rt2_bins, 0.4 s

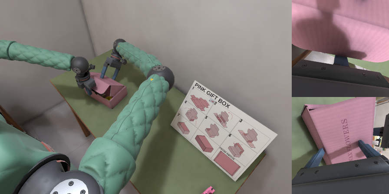R 727 251 119, -70 6 -71, -71 7 70, 109. L 568 265 118, -1 0 -100, -9 -100 0, 0. Base. Camera 91 -420 959, 55 34 -76, 51 -86 -2

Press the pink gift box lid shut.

0 128 128 128 128 130 128 1 152 126 119 128 128 128 254 128 128 128
